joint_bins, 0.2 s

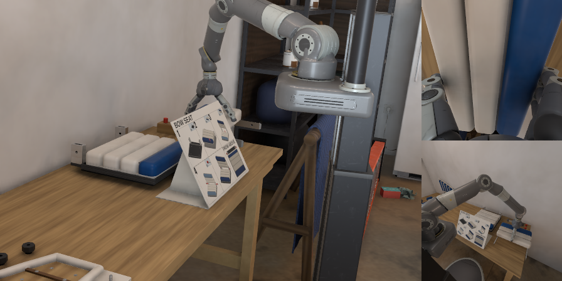R joints 34 68 -30 74 18 58 -75, 454 -521 133, -7 -1 -100, 98 -18 -7, 152, tips 0 -109 165, 30 98 173, 0 98 173, -30 98 173. Torso joints 906. Base. Camera 136 1715 679, 13 -95 -28, -99 -15 7

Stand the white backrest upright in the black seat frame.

113 104 124 162 141 95 139 255 128 127 127 128 128 128 128 128 128 128 127 128 128 128 128 128
